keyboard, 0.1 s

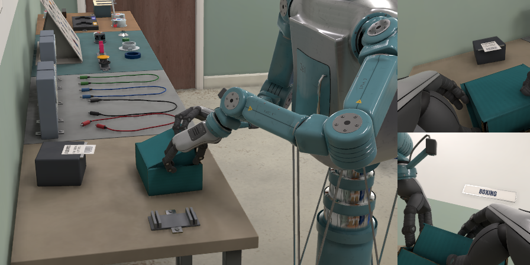R -27 623 1545, -47 48 -74, -58 -80 -15, 33, tips 18 24 124, 22 70 125, 4 74 125. L -33 641 1442, -13 88 45, 94 -4 35, 45, tips 15 -17 124, 21 -77 125, 4 -77 126. Base. Camera 724, 0 36 93, 100 0 0

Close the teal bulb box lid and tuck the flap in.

R> i1 l2 z4 thumb 0 -2 1 index 0 1 1 middle 0 1 0 L> x1
